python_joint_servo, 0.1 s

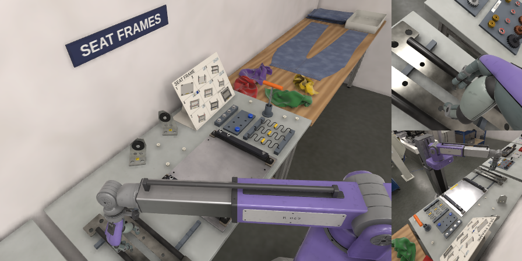R joints -31 86 252 14 -88 -59, 630 392 94, -13 -43 -89, -6 90 -43, 38, tips 15 21 122, 21 74 123, 4 74 123, -12 75 119, -28 74 107. Torso joints 716. Base. Camera 163 560 999, 48 -56 -68, -79 -62 -4
arm.servo_j([-0.541, 1.508, 0.252, 0.246, -1.528, -1.031])
arm.gripper.move(0.038)
arm.move_thumb(0.015, 0.021, 0.122)
arm.move_index(0.021, 0.074, 0.123)
arm.move_middle(0.004, 0.074, 0.123)
arm.move_ring(-0.012, 0.075, 0.119)
arm.move_little(-0.028, 0.074, 0.107)
torso.move(0.716)
base.move(0.000, 0.000, 0.000)

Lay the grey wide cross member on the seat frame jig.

arm.servo_j([-0.574, 1.479, 0.284, 0.265, -1.511, -0.993])
arm.move_middle(0.004, 0.075, 0.123)
arm.move_little(-0.027, 0.075, 0.107)
